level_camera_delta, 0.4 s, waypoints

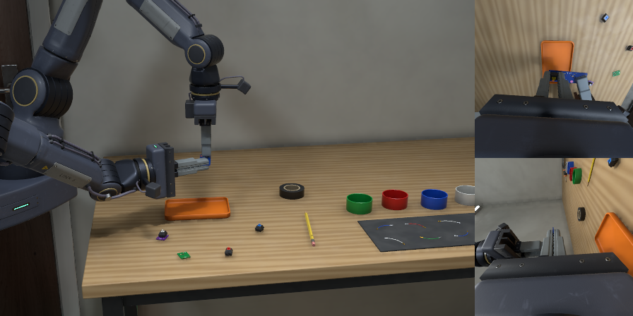R -82 480 1351, 90 1 44, 0 100 -1, 1. L -75 464 1408, -1 100 -1, 2 -1 -100, 14. Camera 1413, 0 33 95, 100 1 0

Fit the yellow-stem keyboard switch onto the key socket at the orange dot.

R500499500501500500499 L500512501496500500486
